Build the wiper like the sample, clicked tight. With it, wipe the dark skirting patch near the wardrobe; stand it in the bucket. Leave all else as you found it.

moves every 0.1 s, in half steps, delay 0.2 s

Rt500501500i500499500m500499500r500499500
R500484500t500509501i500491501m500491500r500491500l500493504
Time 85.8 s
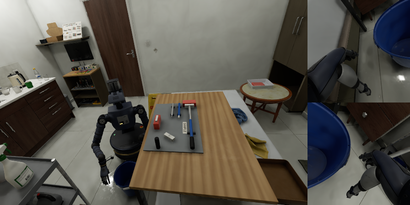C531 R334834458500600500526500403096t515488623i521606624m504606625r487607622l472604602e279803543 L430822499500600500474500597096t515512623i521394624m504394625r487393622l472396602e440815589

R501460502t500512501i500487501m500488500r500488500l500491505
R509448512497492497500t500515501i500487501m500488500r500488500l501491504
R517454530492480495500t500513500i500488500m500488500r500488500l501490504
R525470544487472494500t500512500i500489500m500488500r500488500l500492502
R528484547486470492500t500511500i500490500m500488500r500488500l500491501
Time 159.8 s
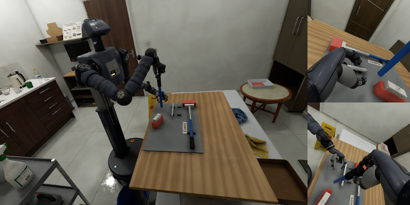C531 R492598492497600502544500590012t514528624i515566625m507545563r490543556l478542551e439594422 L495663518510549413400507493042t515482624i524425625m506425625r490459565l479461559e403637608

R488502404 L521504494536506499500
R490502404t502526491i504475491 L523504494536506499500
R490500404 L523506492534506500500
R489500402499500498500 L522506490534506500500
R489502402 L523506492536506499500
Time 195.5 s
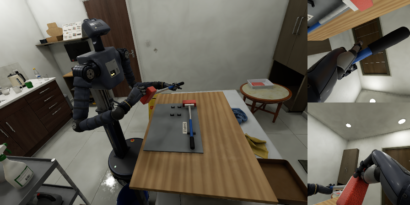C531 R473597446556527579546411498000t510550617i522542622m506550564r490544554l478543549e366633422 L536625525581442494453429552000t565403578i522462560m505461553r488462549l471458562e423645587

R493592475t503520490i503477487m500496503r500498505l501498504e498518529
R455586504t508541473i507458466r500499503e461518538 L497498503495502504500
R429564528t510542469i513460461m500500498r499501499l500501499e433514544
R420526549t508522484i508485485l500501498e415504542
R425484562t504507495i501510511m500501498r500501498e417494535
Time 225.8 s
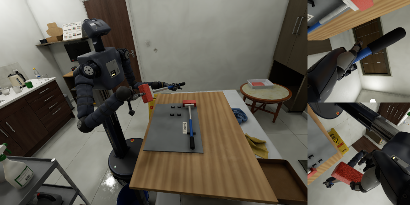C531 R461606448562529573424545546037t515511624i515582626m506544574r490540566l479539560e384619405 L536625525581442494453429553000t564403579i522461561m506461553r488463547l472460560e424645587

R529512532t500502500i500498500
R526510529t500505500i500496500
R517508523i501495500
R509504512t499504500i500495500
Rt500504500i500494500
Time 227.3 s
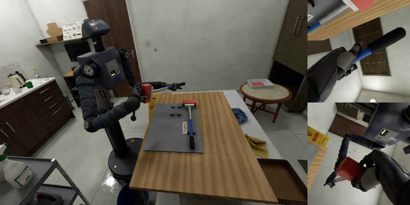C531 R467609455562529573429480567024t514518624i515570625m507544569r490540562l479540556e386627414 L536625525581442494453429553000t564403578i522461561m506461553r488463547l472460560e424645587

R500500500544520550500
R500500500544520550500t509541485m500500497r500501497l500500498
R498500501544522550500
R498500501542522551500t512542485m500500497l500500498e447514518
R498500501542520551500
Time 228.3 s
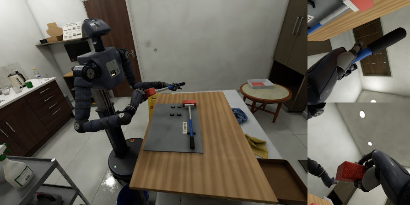C531 R467609455562528573512404526023t505519623i518569625m506545563r490542556l478542551e361632423 L536626525581442493454428553000t565404579i522461562m505461554r488462549l472459561e424645589

R498500501545520554500
R498500501544520554500t522543483i503462482
R498500501529516538500t522543483
R498500501513508517500t523543483
hold
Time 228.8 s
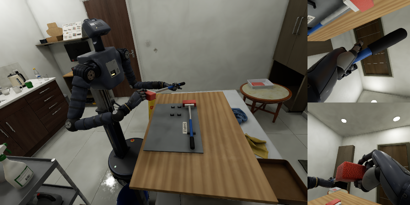C531 R467609455562528573553416487023t506519623i518570625m507545563r490543556l478542551e348629424 L536626525581443492455428553000t565404579i522461562m505461554r488462549l472459561e425644590

Rt522543483i504462483
R500500500501502504500
R498500501515506518500
R498500501531514538500
R498500501540518549500e469440445
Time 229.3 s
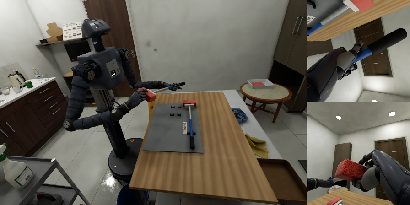C531 R467609455562528573557420483024t511518624i517570625m507545562r490543556l478542551e347627423 L536626525581443492455428553000t565404579i522461562m505461554r488462549l472460560e425644590

R498500501542520551500
R498500501544520550500
R498500501541520549500
R499502498528514535500e525408425
R499502498513508517500
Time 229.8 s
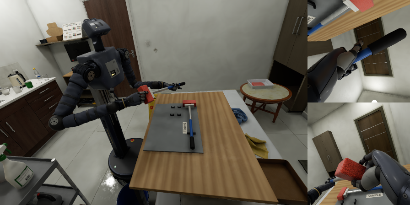C531 R467609455562528573577461450025t513518624i516570625m507545562r490543556l478542551e345606403 L536626525581443492455428553000t565404579i522461563m505461554r488462549l472460560e425644590

hold
hold
hold
hold
hold
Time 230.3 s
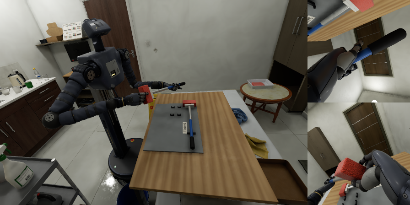C531 R467609455562529573578469446024t514518624i516570625m507545562r490543556l478542551e347601399 L536626525581442492455428553000t565404579i522461563m505461554r488462549l472459561e425644590

R497500499
hold
hold
Rt516543483i506462484
hold
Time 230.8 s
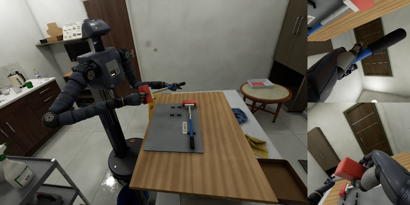C531 R467609455562529573578468446024t515518624i516570625m507545562r490543556l478542551e347601399 L536626525581442492455428553000t565404579i522461563m505461554r488462549l472459561e425644590

Rt511527493i503476493
Rt500505499i502496499
Rt498499500i502501500
Rt499497500i500502500
Rt501496500i500502500
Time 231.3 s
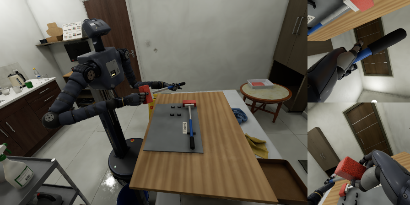C531 R467609455562529573578469446027t514518624i516573626m507545562r490543556l478542551e347601399 L536625525581442492454429553000t565404579i522461562m505461553r488462548l472460560e425645589

Rt500493500i499504500m500499502r500499501l500499501
Rt500493500i499509500m500499506r500499502l500498504
Rt500496500i499510499r500498506l500499503
Rt500499500i499508499m500500506r500499504l501499505
R500500500t500501500i499501500m500500506r500497504
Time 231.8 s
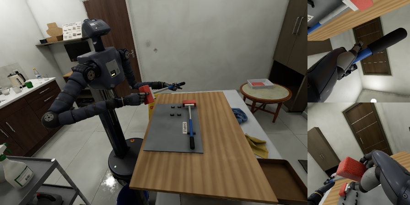C531 R467609455562529573578470445039t515510624i516584626m507544567r490541559l478540554e347600399 L536625525581441493453429553000t565404579i522461561m505461553r488462548l472460560e424645588

Ri500496500r500498503l501499504
Rt500501500m500500503r500499503l500500502
R497498497t500501500l500500502
R486494486i500498500
R478490476499498498500r500501501
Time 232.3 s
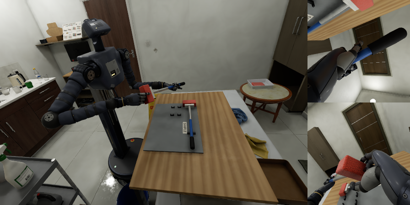C531 R467609455562529573578470445038t515511624i515583625m507544574r490539564l478539559e346600399 L536625525581442494453429553000t565404579i522461561m505461553r488462548l472460560e424645588

R473488472495496491500r500501501
R474488471484492480500i500498500r500501501
R482492479467486463500e463608603
R491496488458482449500i500500501e498638627
R496498495451478441500i500501500e538632620
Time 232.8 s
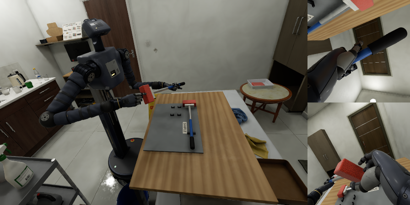C531 R461606448562529573577457452037t515511624i515582625m507544574r490540566l478539560e337603406 L536625525581442494453429553000t565404579i522461561m505461553r488462548l472460560e424645588

R498500501440472430500e575610594
R501500502432466419500
R500498500428464414500e614550513
R498500501426464414500
R498500501426464414500
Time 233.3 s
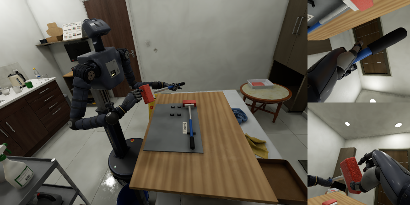C531 R461606447562529573528405513037t515511624i515582625m507544574r490540566l478539560e355636432 L536625525581442494453429553000t565404579i522461561m505461553r488462548l472460560e424645587

R499498503426464414500e600490452
R499498503426464414500e585474441
R498500501426466414500e571464439
R500500500426466414500e558458442
R500498500426466414500e532438424
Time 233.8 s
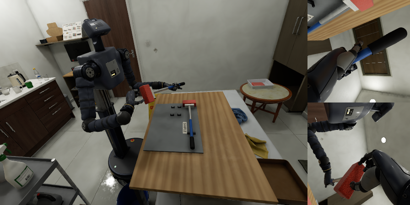C531 R461606447562528573448445566037t515511624i515582625m507544574r490540566l478539560e379633421 L536625525581442494453429553000t565404579i522461561m505461553r488462548l472460560e424645587

R498498501426466414500e516436428
R496498500435470424500e501442440
R498498501463482456500
hold
R500500500
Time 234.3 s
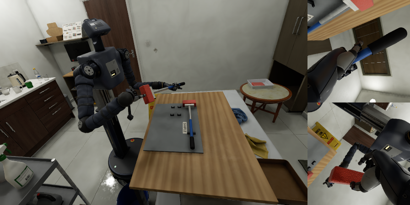C531 R460606447562528573422529555037t515511624i515582625m507544574r490540566l478539560e383619406 L536625525581442494453429553000t565404579i522461561m505461553r488462548l472460560e424645587

R500500500
hold
R498500501500500500500
R502502499497498497500
R506506498493494492500
R513508500491492486500
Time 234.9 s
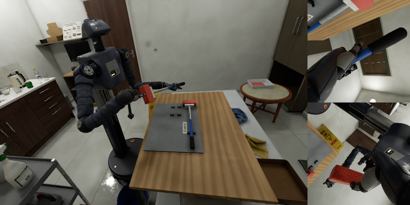C531 R460606447562529573422530554037t515511624i515582625m507544574r490540566l478539560e384619406 L536625525581442494453429553000t565404579i522461561m505461553r488462548l472460560e424645587

R518508502489490481500
R524508513489492483500
R529510526492494490500t500501500i500498500
R526510529t500505500i500495500
R520508525i500495500
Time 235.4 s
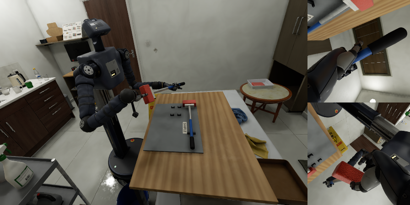C531 R465608449560527575423545545037t515511624i515582625m507544574r490540566l478539560e389620407 L536625525581442494453429553000t565404579i522461561m505461553r488462548l472460560e424645587

R510504515t500504500i500495500
Rt500504500i500495500
R500500500499500498500t500504500i500496500
R500500500500500500500t500504500i500496500
R500500500512506515500t500502500i500498500
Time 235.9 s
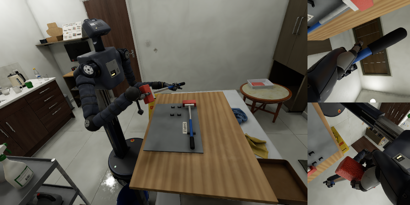C531 R469610453560527575423546544028t515516624i515575625m507544574r490540566l478539560e392621409 L536625525581442494453429553000t565404579i522461561m505461553r488462548l472460560e424645588

R500500500528514536500t501518496i502482496m500500498r500500498l501500498
R498500501540518549500t503534490i504468489m500500497r500500497e490510508
R498500501543518552500t507541485i506461484m500500497r500500497l501500497
R497500499543520552500i506462484m500500497r500500497
R500500500543520552500t516543484i507461483m500500497r500500497l501500497
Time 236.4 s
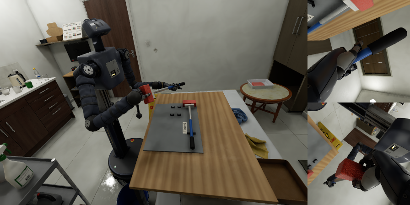C531 R469610453560528575420514559024t508519624i515572625m507544572r490540563l479539558e390623411 L536626525581442494454429553000t565404579i522461561m505461553r488462548l472460560e424645588

R500500500543520552500t519543484m500500497r500500497
R500498500543520552500t523543484m500500497r500500497l500500498e467516514 L501498502499498496500
R500498500544520554500t525544483i505463484m500500497r500501497l500500498 Ll500499496
R497500499544522554500
R497500499545522554500t526544483m500500497r500501498l500501498
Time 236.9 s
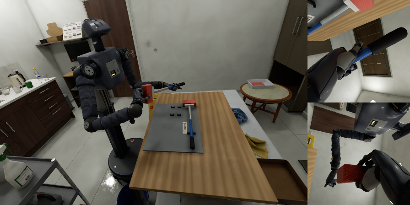C531 R469610453559528576439455565022t501520623i517570625m507544567r490540559l479539554e384627414 L536626525582443494454429553000t565404579i522461562m505461554r488462549l472460560e424645588

R498498501545522552500e449516517
R500500500532516539500
Rt522545482i505463484m500501499r499501499l500501499 L500496500
hold
hold
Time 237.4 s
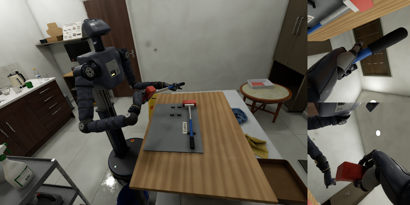C531 R469610453560527575474417550024t507519624i516571625m507544564r490541557l478540552e374631418 L536626525582442493454428553000t565404579i522461562m505461554r488462549l472460560e424645588

Rt522545481r500502500l500501500 L500496500495498498500
B497500501
Ll499499497 B490500502
B481500502
B472500500
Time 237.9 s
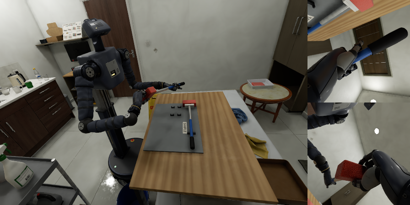C531 R469610454560527576474417550024t513519625i516571625m507545563r490543556l478542551e374631418 L536626526581442494453429552000t565404579i522461562m505461554r488462549l472460560e422645589

Ll500499497 B463500498
L494494502496496500500 B455501499
Rt514544481 B449501501
B443501504
B438501507
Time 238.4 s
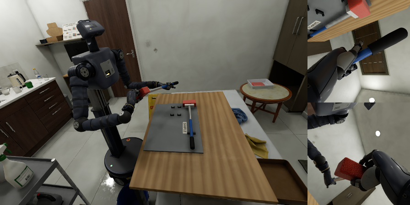C531 R453610462558527577473417550025t516519625i516571625m507545563r490543556l478542551e357631425 L518626536581442495452429551000t565404579i522461562m505461554r488462549l472460559e401645597

B434501508
B431501510
B429500511
B429500512
B430500511
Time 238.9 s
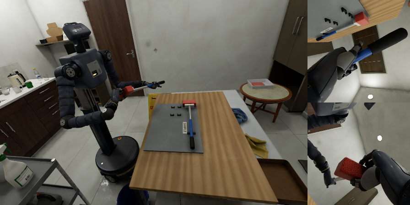C531 R422610476556527578472418549025t517519625i516571625m507545563r490543556l478542551e326631437 L485626552581442498451429550000t565404579i522461562m505461554r488462549l472460559e365645610

B433500510
Rt512544482 B436500511
B441500511
B446500510
R502500499 B453500508
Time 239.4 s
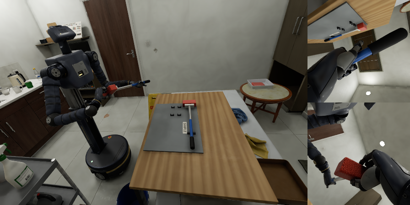C531 R389610491553527580470418548025t517519625i516571625m507545563r490543556l478542551e296631448 L450626569581442501449429548000t565404579i522461562m505461554r488462549l472460559e329645622

B460500507
B468500506
B477500504
B486500502
B494501502
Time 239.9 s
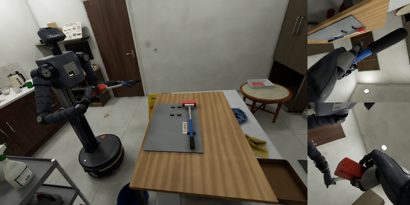C531 R369610499551527582468418547025t517519625i516571625m507545563r490543556l478542551e280631453 L428625579581442503447429547000t565404579i522461562m505461554r488462549l472460559e308645628

B499501504
B500500510
B499500517
B497500524
R497498503 B496500529
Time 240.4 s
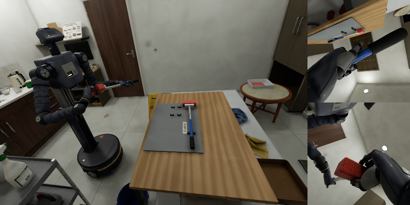C531 R369610501549527583468417546025t517519625i516571625m507545563r490543556l478542551e281631454 L426626582581442505447429546000t565404579i522461562m505461554r488462549l472460559e305645629

L499496503 B496500535
L501498502496496500500 B496500541
B495500547
R501500502 L501498502 B494500552
R497500503501500504500 B493500557
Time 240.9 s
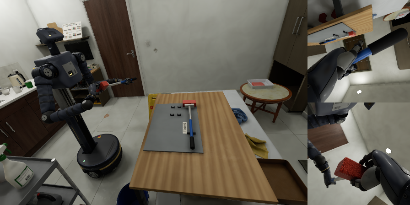C531 R374610515538527588462418542025t517519625i516571625m507545563r490543556l478542551e294631456 L419626602580442515441429538000t565404579i522461562m505461554r488462549l472460559e293645633

L499496503 B493500562
B493500567
L501498502 B492500571
Rt511544482 B492500574
R498498501 B491500578
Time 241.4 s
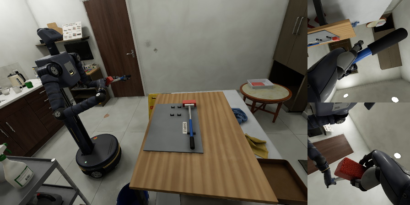C531 R378610540517527595454417532025t517519625i516571625m507545563r490543556l478542551e314631465 L403626635574442533434429524000t565404579i522461562m505461554r488462549l472460559e271645637

R498498501 L498496501495496498500 B491500581
B491500584
L498496501496496500500 B491500585
B490500587
B490500588
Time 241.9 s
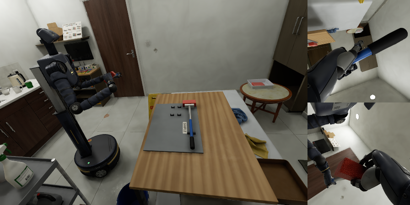C531 R375610572488527595446417517024t516519625i516571625m507545563r490543556l478542551e336631482 L371626671561442553430429504000t565404579i522461562m505461554r488462549l472460559e244645634

B490500589
B490500588
B490500588
B490500587
L500498500497496497500 B491500585
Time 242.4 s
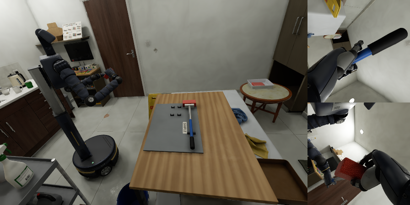C531 R361610605459527587444417499024t516519625i515571625m507545563r490543556l478542551e352631507 L326626697542442570432429481000t565404579i522461562m505461554r488462549l472460559e217645622

L500498500 B491500583
L500498500497496497500 B491500581
B491500578
L500496500l500499497 B491500574
B492500570
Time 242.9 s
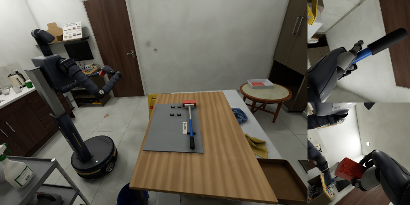C531 R339610630435527571447417483024t516519625i515571625m507545563r490543556l478542551e360631534 L278626707519443580441428462000t565404579i522461562m505461554r488462549l472460559e197645604

B492500566
L503498501 B493500561
L503498501499496496500 B494500555
R501500497 B494500549
L500498500499496496500 B494500543
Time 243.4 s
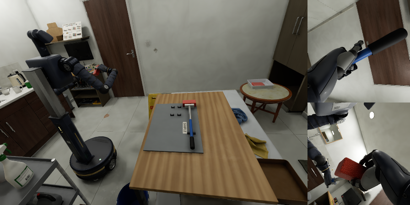C531 R317610645420527553452417470024t516519625i515571625m507545563r490543556l478542551e361631556 L239626705499443582452428449000t565404579i522461562m505461554r488462549l472461559e185645587

B495500538
L502496499 B497500532
R502500499 B497500525
B498500517
L503498501 B498500511
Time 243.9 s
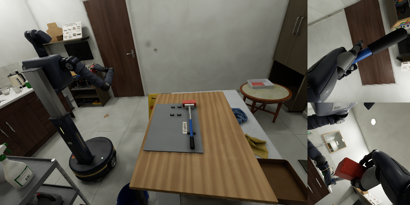C531 R302610650413527541457417464024t516519625i515571625m507545563r490543556l478542551e359631568 L216626699488443581460428443000t565404579i522461562m505461554r488462549l472461559e180645575

R501500497
hold
hold
hold
R500500500
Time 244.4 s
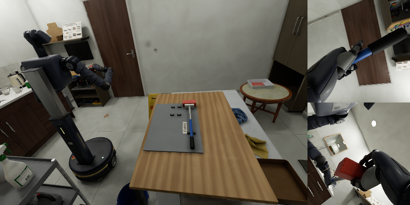C531 R299610651412527538458417462024t516519625i515571625m507545563r490543556l478542551e358631569 L212626697486443581462428442000t565404579i522461562m505461554r488462549l472461559e179645573

hold
hold
R501500497511496496500t507528493i503476493 L500498500496498500500
R504498499522494490500t501505499i500496499
R502498499516496492500t499499500i500501500
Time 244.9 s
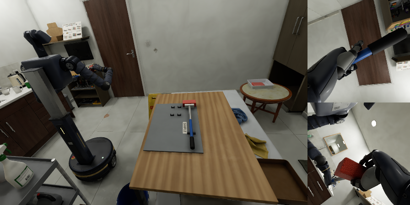C531 R300610651412527538458419459025t516519625i515571625m507545563r490543556l478542551e358630570 L213626697487444582462427443000t565404579i522461562m505461554r488462549l472461559e178644574

Rt499498500i500502500 Ll500499497
Rt500497500i500503500
Rt500494499i500506500m500499502r500499501l500499501
Rt500488499i500513500m500499505r500500503 Ll500499497e489496504
Rt500492499i500509500m500498507r500499504l501499503 L500500500500498496500e460488519
